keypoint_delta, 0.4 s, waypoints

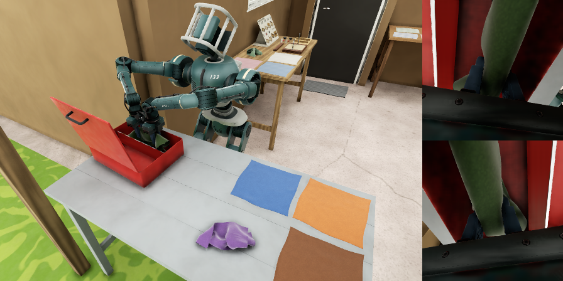R -399 772 1092, 0 100 0, -54 0 -84, 26. L -304 772 1031, -1 100 1, 53 0 85, 26. Base. Camera 833, -1 60 80, 100 2 0

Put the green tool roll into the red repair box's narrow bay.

R507516484497501495503501503 L507516484497500496502499504 B500500500
